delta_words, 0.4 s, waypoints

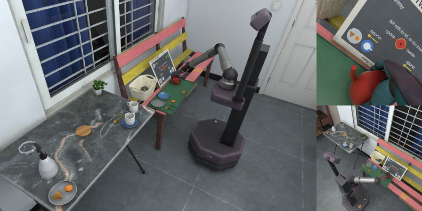R 273 1226 2024, 0 100 0, -88 0 47, 80, tips 15 -2 124, 21 93 125, 4 94 125, -12 94 122, -28 97 106. Base. Camera 1771, 4 62 79, 100 -7 0

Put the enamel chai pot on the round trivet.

R right 0 close 17t500517501i500492500m500496500r500494500l501493503 B500500500
